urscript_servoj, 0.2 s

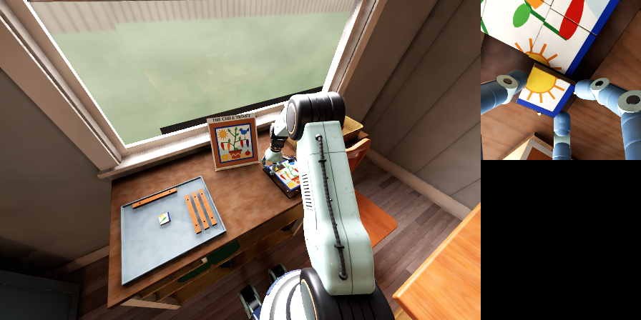R joints 27 42 88 7 43 -122, 477 -257 42, 0 1 -100, -1 100 1, 47, tips 0 -45 147, 21 12 147, -21 14 148. Torso joints 248. Base. Camera 45 172 717, 61 -33 -72, -48 -88 0
servoj([0.4730, 0.7315, 1.5290, 0.1186, 0.7504, -2.1359])
rq_move(171)
set_thumb([0.000, -0.045, 0.147])
set_index([0.021, 0.012, 0.147])
set_middle([-0.021, 0.014, 0.148])
set_torso([0.248])
set_base([0.000, 0.000, 0.0000])

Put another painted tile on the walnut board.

servoj([0.4742, 0.7350, 1.5332, 0.1197, 0.7427, -2.1384])
rq_move(177)
set_thumb([0.000, -0.041, 0.146])
set_index([0.021, 0.010, 0.146])
set_middle([-0.021, 0.012, 0.147])
